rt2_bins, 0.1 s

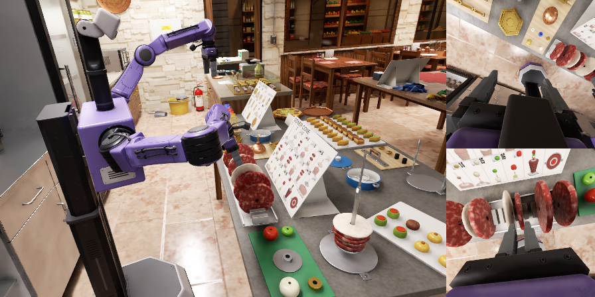R 494 -174 181, 33 -9 -94, -25 -97 0, 19. L 577 318 457, 0 0 -100, 0 -100 0, 94. Base. Camera 85 -1065 693, 33 85 -42, 92 -39 -6

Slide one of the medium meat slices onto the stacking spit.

0 131 127 120 128 128 128 204 128 128 128 128 128 128 0 128 128 128
